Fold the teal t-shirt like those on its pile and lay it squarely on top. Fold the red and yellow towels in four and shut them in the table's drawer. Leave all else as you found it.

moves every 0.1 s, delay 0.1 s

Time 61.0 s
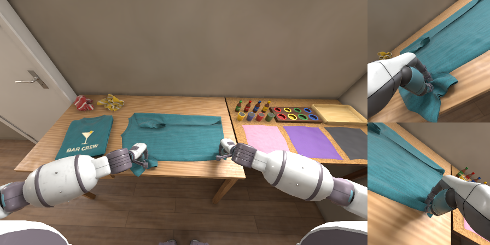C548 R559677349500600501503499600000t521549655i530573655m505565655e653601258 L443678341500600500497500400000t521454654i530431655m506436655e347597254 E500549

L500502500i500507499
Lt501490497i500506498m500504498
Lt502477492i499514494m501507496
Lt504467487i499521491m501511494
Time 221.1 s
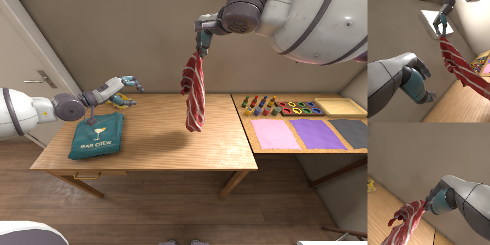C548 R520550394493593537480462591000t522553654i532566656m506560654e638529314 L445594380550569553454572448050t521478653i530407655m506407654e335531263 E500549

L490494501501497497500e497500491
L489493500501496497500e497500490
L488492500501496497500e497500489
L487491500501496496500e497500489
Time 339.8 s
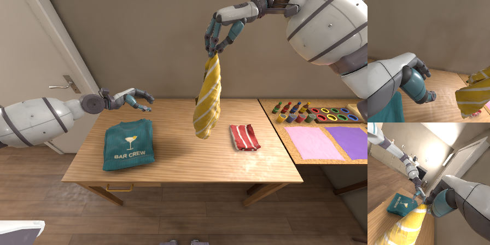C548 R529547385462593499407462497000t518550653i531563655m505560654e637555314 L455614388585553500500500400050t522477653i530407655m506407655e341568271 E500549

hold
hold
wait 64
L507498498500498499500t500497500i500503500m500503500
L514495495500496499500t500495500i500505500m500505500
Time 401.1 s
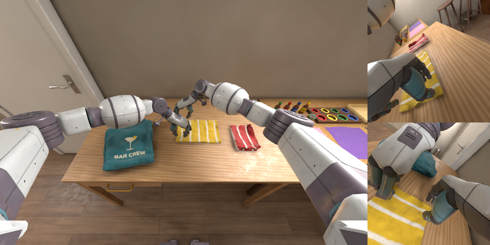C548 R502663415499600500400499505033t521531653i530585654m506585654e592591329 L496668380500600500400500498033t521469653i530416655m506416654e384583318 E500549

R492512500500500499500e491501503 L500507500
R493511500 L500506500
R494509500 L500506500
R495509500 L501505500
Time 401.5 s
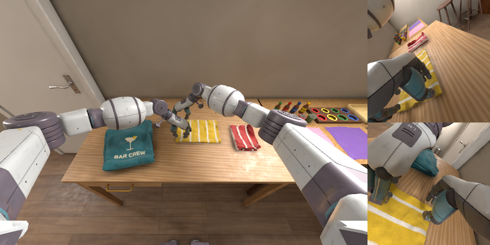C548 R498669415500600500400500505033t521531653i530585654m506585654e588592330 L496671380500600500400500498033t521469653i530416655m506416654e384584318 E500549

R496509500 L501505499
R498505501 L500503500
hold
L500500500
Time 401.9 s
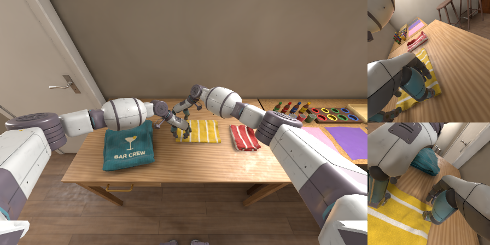C548 R497672415500600500400500505033t521531653i530585654m506585654e586594330 L496673380500600500400500498033t521469653i530416655m506416654e385585318 E500549

hold
hold
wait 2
R501500500
hold
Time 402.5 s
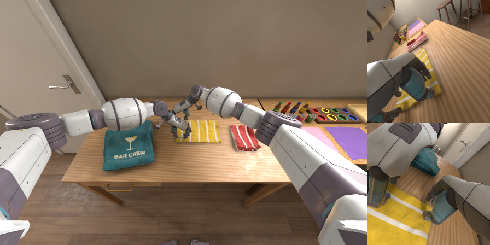C548 R497672415500600500400500505033t521531653i530585654m506585654e586594330 L496673380500600500400500498033t521469653i530416655m506416654e385585318 E500549

hold
hold
R499503501 L500503501
R499505501 L500505501
R500508501 L500508501
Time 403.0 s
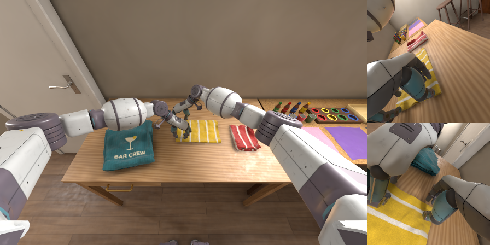C548 R497672415500600500400500505033t521531653i530585654m506585654e586594330 L496673380500600500400500498033t521469653i530416655m506416654e385585318 E500549

R501509501 L500508501
R501509501 L500509502
R500509501 L500509502
R500508501 L500508502
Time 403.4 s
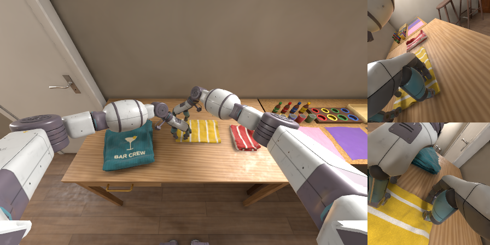C548 R497676416500600500400500505033t521531653i530585654m506585654e584596329 L496677380500600500400500498033t521469653i530416655m506416654e386587317 E500549

R500507500 L500507501
hold
R500503500
hold
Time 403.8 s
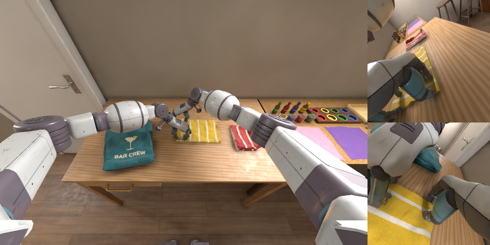C548 R497678416500600500400500505033t521531653i530585654m506585654e583597330 L496679381500600500400500498033t522469653i530416655m506416654e387588318 E500549

Rt501500501
Rm500499500 Lt500497500i500501500m500501500
R501502501t500504500i500496500m500496500 L500504500t500494500i500505500m500505500
R502503501t500505500 L502504500
R503503501m500496500 Lt500499500i500505500m500505500
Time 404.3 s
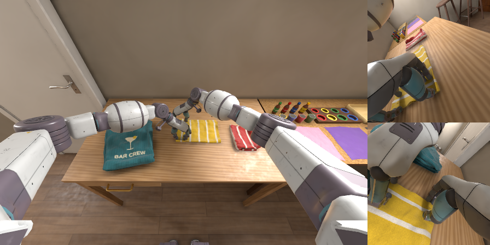C548 R497678416501600500400501505032t521532653i530584654m506584654e583596330 L496679381499600500400499498031t521468654i530417655m506417654e388588318 E500549

R503503501t500505500i500496500m500496500 L503505501i500505500m500505500
R503503501t500505500m500496500 L503504501i500505500m500505500
R502503501t500504500i500496500m500495500 L503504500i500505500m500505500
R502503501t500504500i500496500m500495500 L503504500i500505500m500505500
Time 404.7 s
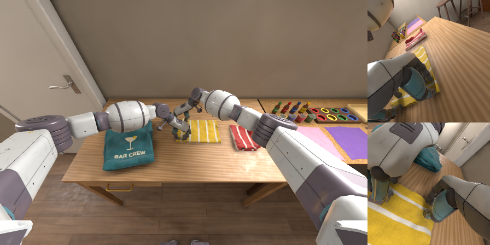C548 R498678416501600500400501505021t521537653i530579654m506578654e583596330 L497679381499600500400499498024t521469654i530424655m506424654e388588319 E500549

R502503501t500505500i500496500m500495500 L503504501i500505500m500505500
R503503501t500505500i500496500m500495500 L503504501i500506500m500505500
R503503501t500505500i500496500m500495500 L503504500i500506500m500505500
R503503501t500506500i500496500m500495500 L503504500i500506500m500505500
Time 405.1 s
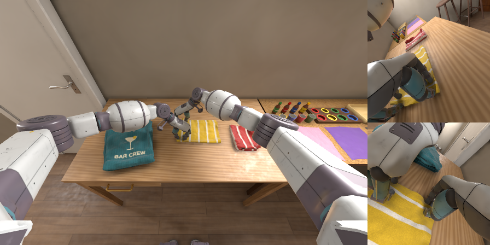C548 R499677416501600500400501505013t521540654i530575654m506573654e584596329 L498679381499600500400499498020t521470654i530429655m506430655e389588319 E500549

R503503501t500506500i500495500m500495500 L503505500i500507500m500505500e501500501
Rt500501500i500494500m500494500 Li500507499m500505500
Ri500498499m500494500 Lm500505500
Rt500500499m500494500 Lt501488498i500505498m500502499
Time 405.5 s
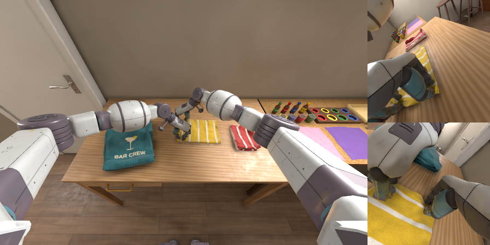C548 R500677416500600500400500505007t522543654i530573656m506567655e585597329 L499679381499600500400499498014t521470654i530436655m506435655e389587320 E500549

Rt500510498i500493498m500498499 Lt502476494i499512495m501505497
Rt502521494i499485496m500496497 Lt504466490i499517492m501508495
Rt503532488i499479492m501493495 Lt504470490i499517492m501508496
Rt504534486i499476490m501491494
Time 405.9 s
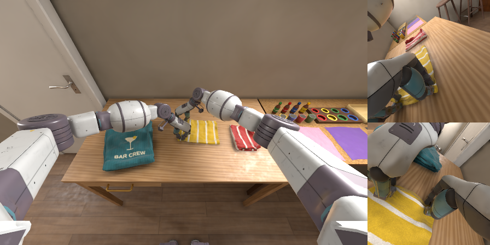C548 R500677416500600500400500505004t521543654i530572656m506564654e585597329 L499679381499600500400499498000t521460652i529442653m506441652e389587320 E500549

Rm501491495 Lt503471490m500507497
L500504500t503470489m500507497
Ri497482492 Li499518491m501508497
R501501500 L500502500t503469489
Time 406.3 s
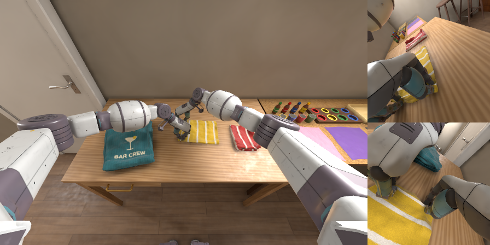C548 R500677416500600500400500505000t521548653i532567654m506565654e585597329 L499679381499600500400499498000t521460653i530441654m505442652e389587319 E500549

R501497500 L501498500
R502491501 L501492500m500507496
R503485502e508490502 L502486500
R504481501500500501500e509489501 L504482499
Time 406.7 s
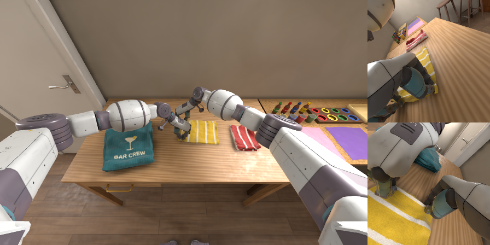C548 R500676415500600500400500505000t521548653i531567654m506565655e586596328 L499677380500600500400500498000t521459653i529440654m507442653e389587319 E500549

R506481500500500502500e511492499 L506481498500500502500
R509482500500500504500 L508482498500500503500
R510483500500500504500 L510483499499500504500
R510485500499500504500 L510485499499500503500
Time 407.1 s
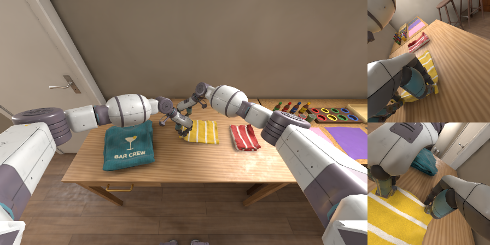C548 R503667416497600501400497506000t521548653i531567654m506565654e591593329 L502668381497600501400497498000t521459653i529440654m506442653e389582321 E500549

R509486501 L509487500500500503500
R508490500500499502500 L506491499
R504495500 L504495498
R502499500500500501500 L501499499
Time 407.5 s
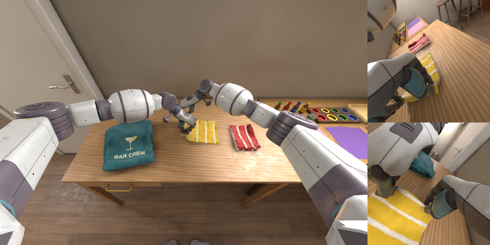C548 R506662416493600501400493505000t521548653i531567654m506565654e596592327 L505663381494600500400494498000t521459653i529440654m506442653e391579324 E500549

hold
hold
L500501500500500501500
R502499500 L502500499
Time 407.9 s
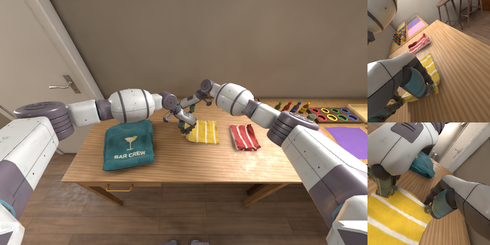C548 R506662416493600500400493505000t521548653i531567654m506565655e596592327 L505663381494600500400494498000t521459653i529440654m506442653e391579324 E500549

R506496500500500502500 L506496499499501502500
R512493500500500504500 L510492498499502503500
R516491500499501505500 L514489498500502505500e515487513
R519491500499501505500 L517490498500502506500
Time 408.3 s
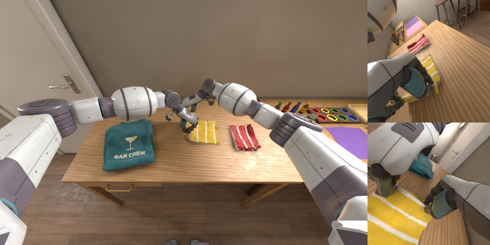C548 R509660416490599500401490505000t521548653i531567654m506565654e599592326 L508660381490600500400490500000t521459653i529440654m506442653e394577326 E500549

R521491500500501506500 L520490498499503506500
R523493499500501506500e518501490 L521492497499503507500
R526496499500500507500e518503489 L524495497499502508500
R528498499500500508500e516506488 L526498498500502509500
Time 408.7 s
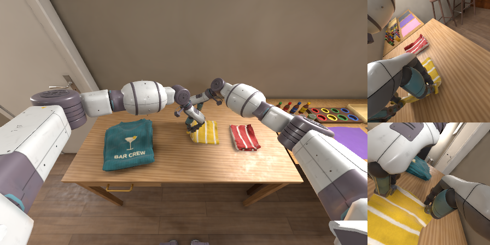C548 R516657415483599500402483507000t521548653i531567654m506565654e605593322 L514657380483598500402483504000t521459653i529440654m506442653e402573332 E500549

R531502499499500510500e514510486 L529502497500501509500
R532503499499500510500 L531502497500500510500
R532503500500500511500 L531503497500500510500
R531506499500500510500 L531506497500500510500e546493511
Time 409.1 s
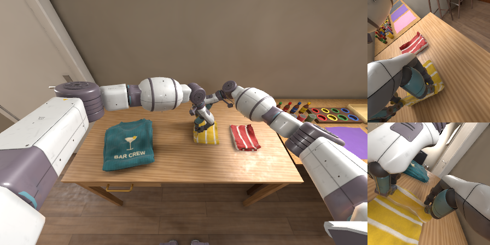C548 R527656414471596500405471507000t521548653i531567654m506565654e611596317 L525657379470595500405470505000t521459653i529440654m506443653e417570339 E500549

R529509499500500509500 L529509497500500509500
R528511499500500509500 L527511497501500508500
R526517499500500508500 L524517496500500508500
R523520499500500507500 L522520496500500507500
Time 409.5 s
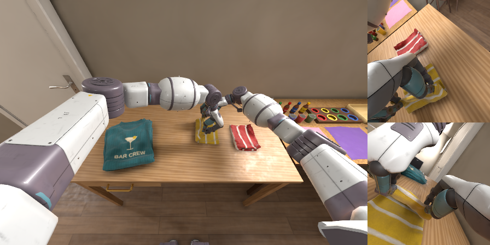C548 R539660414457590500410457506000t521548652i531567654m506565654e613601312 L537660379457590500410457506000t521459653i529440654m506443653e435568343 E500549

R520518500500500506500 L520519497500500506500
R517517500500500505500 L517518498501500504500
R514517500 L514517498
R512516500e495500503 L511515498
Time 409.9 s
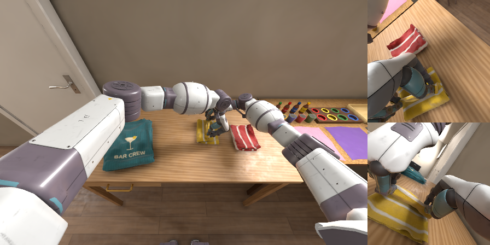C548 R547667414450586500414450506000t521548652i531567654m506565654e611605311 L545667378450587500413450506000t521459653i529440654m506443653e449572342 E500549

R509514501 L509514498
R507511501 L507512498
R504507500 L504508498e507501499
Le503498500
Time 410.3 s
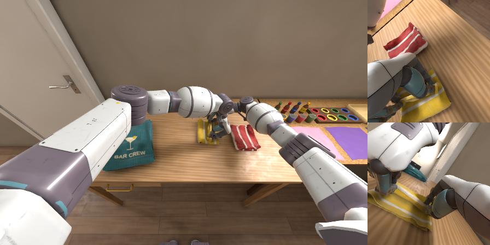C548 R551672413450586500414450506000t521548652i531567654m506565654e609605312 L548673378450587500413450506000t521459653i529440654m506443653e455575341 E500549

L500500499500499500500
hold
hold
hold
